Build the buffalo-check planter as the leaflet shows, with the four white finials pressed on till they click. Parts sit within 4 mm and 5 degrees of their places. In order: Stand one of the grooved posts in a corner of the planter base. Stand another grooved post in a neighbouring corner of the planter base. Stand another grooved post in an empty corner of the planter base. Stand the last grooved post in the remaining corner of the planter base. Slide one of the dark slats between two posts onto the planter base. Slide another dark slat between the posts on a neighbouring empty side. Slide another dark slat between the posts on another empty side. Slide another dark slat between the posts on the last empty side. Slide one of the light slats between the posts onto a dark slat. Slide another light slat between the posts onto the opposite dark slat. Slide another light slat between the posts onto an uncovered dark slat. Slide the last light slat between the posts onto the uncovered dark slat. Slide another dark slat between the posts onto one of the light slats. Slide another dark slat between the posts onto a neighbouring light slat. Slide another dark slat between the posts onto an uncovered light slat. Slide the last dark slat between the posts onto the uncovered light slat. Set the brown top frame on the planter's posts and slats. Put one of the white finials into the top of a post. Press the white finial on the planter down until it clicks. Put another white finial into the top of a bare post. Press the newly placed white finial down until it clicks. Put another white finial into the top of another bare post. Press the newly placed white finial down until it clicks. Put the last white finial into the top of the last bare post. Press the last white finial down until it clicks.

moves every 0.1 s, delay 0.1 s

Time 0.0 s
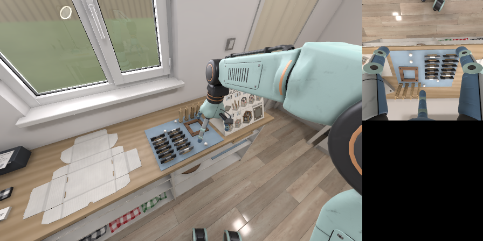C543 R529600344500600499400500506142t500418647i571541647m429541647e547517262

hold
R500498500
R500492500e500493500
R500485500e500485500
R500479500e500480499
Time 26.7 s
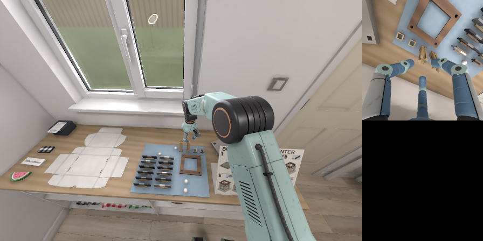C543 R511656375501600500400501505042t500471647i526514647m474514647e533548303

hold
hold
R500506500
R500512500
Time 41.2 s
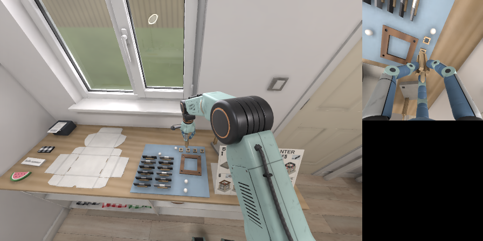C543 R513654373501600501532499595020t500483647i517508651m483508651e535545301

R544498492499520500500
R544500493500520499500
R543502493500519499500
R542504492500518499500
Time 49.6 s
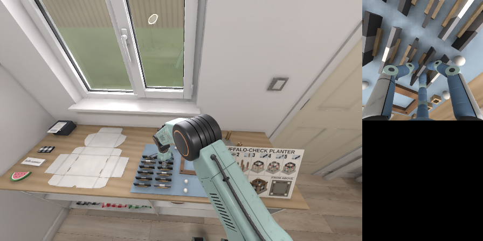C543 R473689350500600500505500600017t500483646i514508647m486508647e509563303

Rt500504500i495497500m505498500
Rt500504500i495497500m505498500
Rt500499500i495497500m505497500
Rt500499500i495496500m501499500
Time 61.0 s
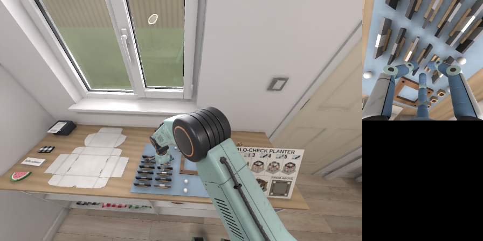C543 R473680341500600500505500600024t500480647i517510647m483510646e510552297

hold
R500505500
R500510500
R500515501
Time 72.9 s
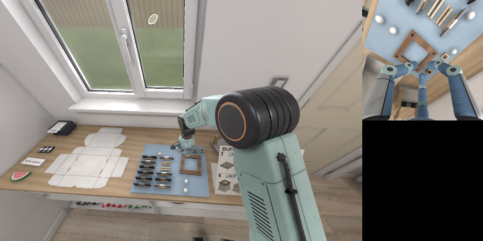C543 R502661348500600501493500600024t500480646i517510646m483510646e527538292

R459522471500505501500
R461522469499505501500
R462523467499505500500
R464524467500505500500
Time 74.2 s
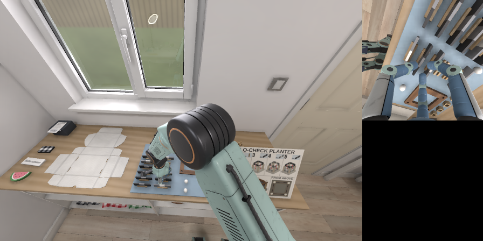C543 R472680323500600500505500600024t500480646i517510646m483510646e508545290

R500505500
R500510500
R500515500
R500517500
R500516500
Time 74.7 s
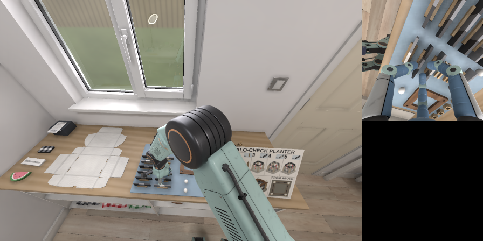C543 R472685323500600500505500600024t500480646i517510646m483510646e506549292

R500513500
R500506500
hold
R500500500
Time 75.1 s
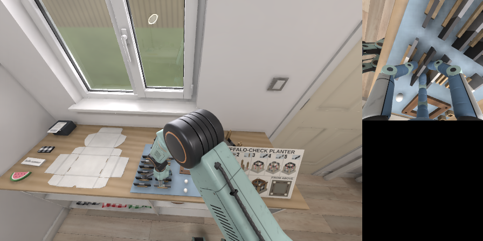C543 R472689323500600500505500600024t500480646i517510646m483510646e505552293

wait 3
Rt500504500i496498500m504498500
hold
Rt500504500i496498500m504498500
Rt500504500i496497500m504497500
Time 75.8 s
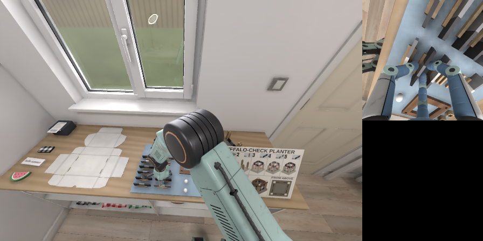C543 R472689323500600500505500600017t500483646i514508646m486508647e505552293

Rt500504500i496497500m504497500
Rt500504500i496497500m504497500
Rt500500501i496497500m505497500
Rt500499500i500500499m505497500
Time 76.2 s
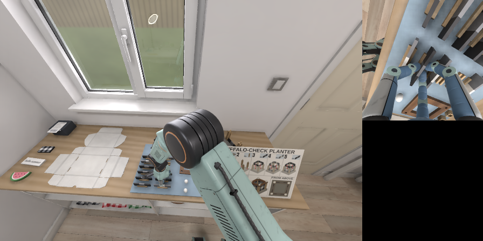C543 R472689323500600500505500600009t500486647i510506647m489506647e505552293

Rt500501499i499499499m501499499
Rt500517491i482489488m517490488
Rt500530480i467481471m531481470
Rt500537470i461477455m538477455
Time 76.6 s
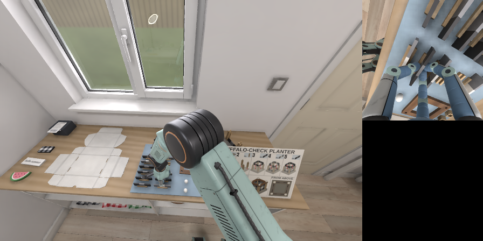C543 R472689323500600500505500600002t500488646i506505645m494505645e505552293

Rt500535472i463477456
Ri464477457
Rt500534474
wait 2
R501489500
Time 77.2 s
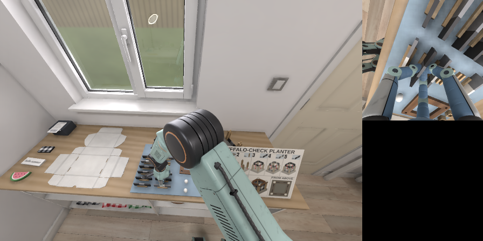C543 R472689323500600500505500600000t500490645i504505644m495505645e505552293

R503478502
R513469508500499500500
R523464515500497500500
R532466522500496500500
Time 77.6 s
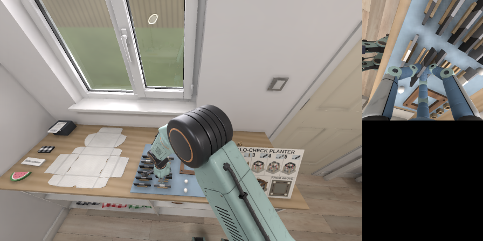C543 R476679325500600500504500600000t500490645i504505644m495505645e512543290

R538471525500495499500
R541476527500495499500
R541480528500494499500
R542482529500494500500
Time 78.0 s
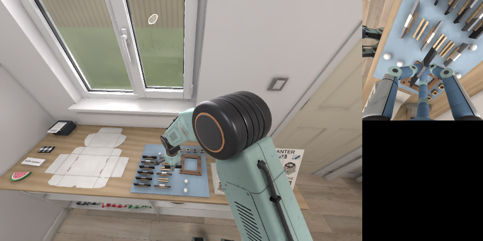C543 R492667336500600500497500600000t500490645i504505644m495505645e524537290

R543483530500495500500
R543485530500495499500
R543486530500495499500
R543488529500495499500
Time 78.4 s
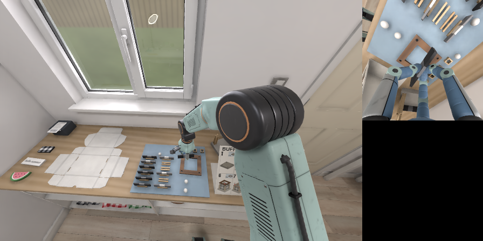C543 R510660349499600500488500599000t500490645i504505644m495505645e535535293

R544489530501495499500
R544490530501494499500
R545491531500494499500
R544492530500495500500
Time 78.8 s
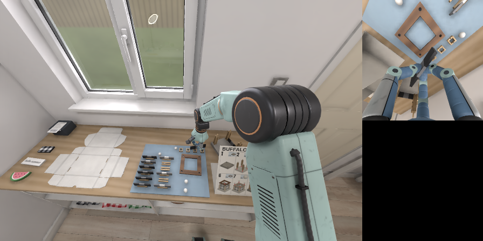C543 R529655362500600500480500598000t500490645i504505644m495505645e543538297

R544493530500495500500
R545494531501495499500
R545495530501495499500
R544497530500495499500
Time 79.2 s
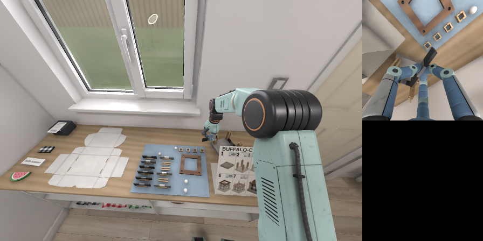C543 R549652375500600500472500596000t500490645i504505644m495505645e552544302

R544498530500494500500
R543502530501495500500
R542505529501496499500
R532509521
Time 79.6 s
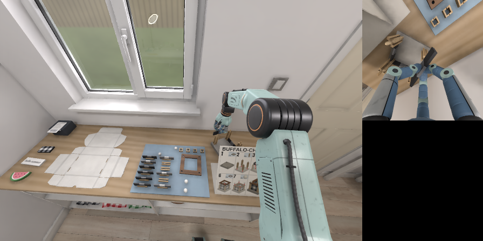C543 R568652389499600500465500594000t500490645i504505644m495505645e561557310

R520511514
R509508507
R503503502
hold
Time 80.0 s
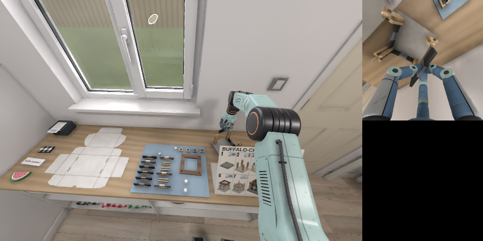C543 R575656394500600500464500593000t500490645i504505644m495505645e564563313

hold
hold
hold
hold
R500507500500499501500
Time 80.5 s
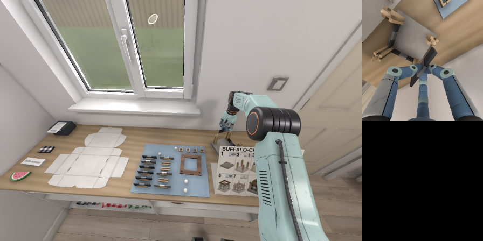C543 R575656394500600500464500593000t500490645i504505644m495505645e564562313

R501514501500498502500
R501516501
R500513500
R499511499
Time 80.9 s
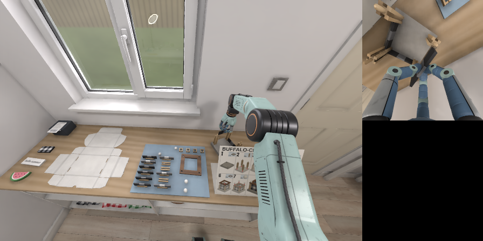C543 R575662394498600500462499593000t500490645i504505644m495505645e564566314

R499509500
R500511500
R500513500
R500521500
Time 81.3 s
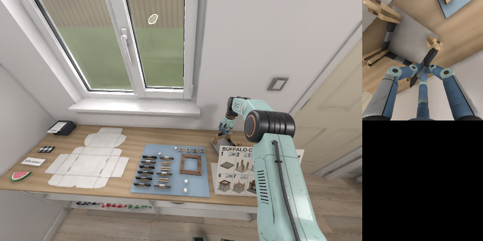C543 R575667394498600500462499593000t500490645i504505644m495505645e565568315

R500528501
R500532501
R500531500
R500526499
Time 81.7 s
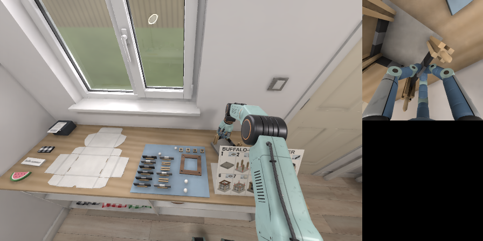C543 R575679394498600500462499593000t500490645i504505644m495505645e565576318

R500519500
R500512500
R500508500
hold
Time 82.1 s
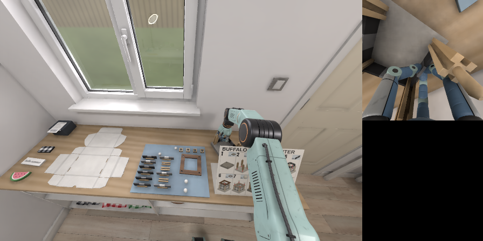C543 R575686394498600500462499593000t500490645i504505644m495505645e565580319

R500501500
hold
hold
Rt500519489i478486482m522486482
Rt500499500i499500500m501500500
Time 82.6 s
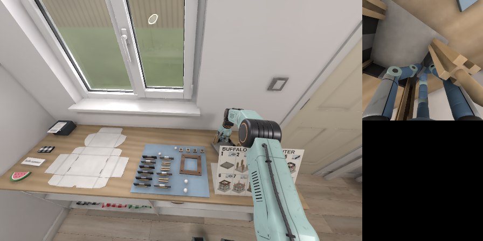C543 R575686394498600501462499593000t500489645i504505644m495505645e565580319

Rt500498500i502501500m498501500
Rt500496500i503502500m497502500
Rt500493500i508503500m493503500
Rt500491501i509503501m492503501
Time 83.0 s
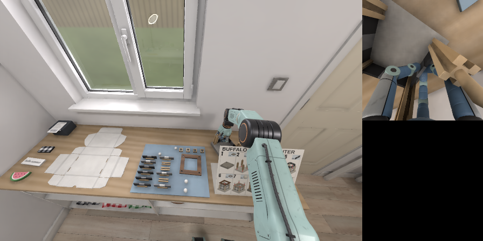C543 R575686394498600500462499593009t500484645i508507645m491507645e565580319

Rt500495501i509503502m493503501
Rt500499501m495502501
hold
hold
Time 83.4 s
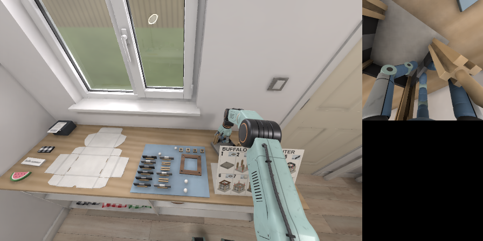C543 R575686394498600500462499593023t500480646i516510646m484510646e565580319

R500490500i501500500m499500500
R500477500
R500463500
R500454500
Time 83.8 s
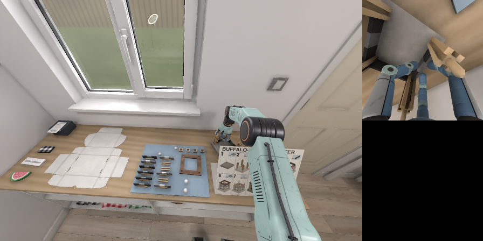C543 R575677394498600501462499593024t500480647i517510647m483510646e565574317

R498450499
R494452498
R482460495499501500500
R470470492499503500500
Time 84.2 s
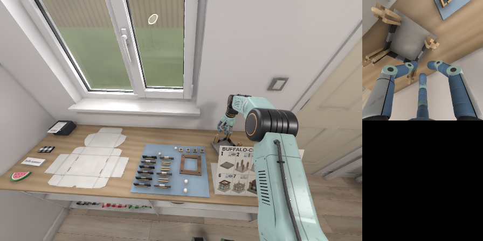C543 R572657393498600501463499593024t500480647i517510647m483510646e562562313

R459480490500504500500
R452488488500505500500
R449495487499505500500
R448500488499505500500
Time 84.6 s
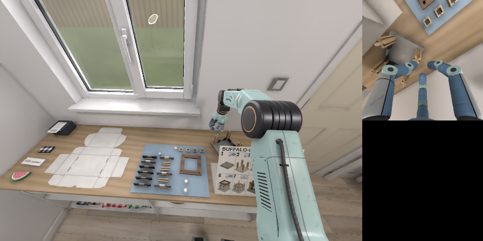C543 R552651388499600501469499595024t500480647i517510647m483510646e553552308

R448503487500505500500
R450505487500505500500
R450507487500505501500
R448509487500505501500
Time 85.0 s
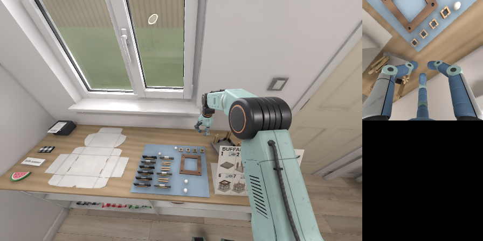C543 R530653382499600501477499597024t500480647i517510647m483510646e542550306

R449510488500505500500
R449511487499505500500
R450512487499505501500
R451513488500505501500
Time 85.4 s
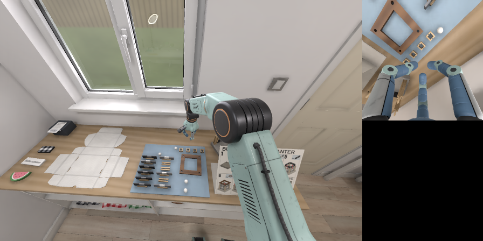C543 R508657377499600500484500599024t500480647i517510647m483510646e532551305

R450514488500505500500
R450513488500505500500
R450515487500505500500
R451515488500505501500
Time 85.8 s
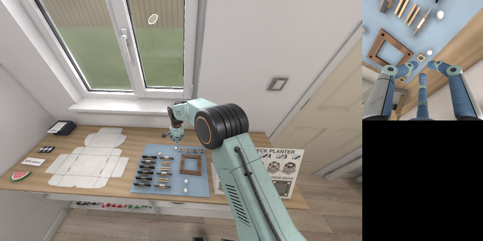C543 R487664371500600500492500600024t500480647i517510647m483510646e520556304

R452516487500505501500
R451516487500505500500
R451517488500505500500
R451518488500505501500
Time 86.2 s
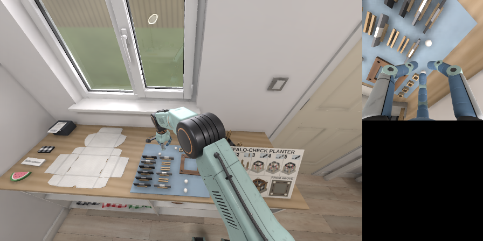C543 R465671366500600500500500600024t500480647i517510647m483510646e508565304

R453518488500504501500
R455518489500504500500
R464517491
R475513493
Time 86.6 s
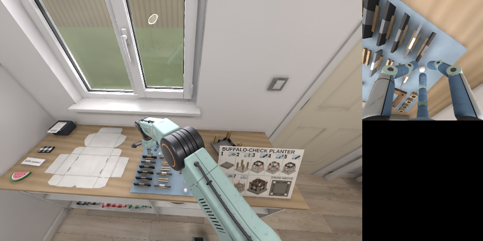C543 R447678361501600499505500600024t500480647i517510647m483510646e498578302

R488507497
hold
hold
hold
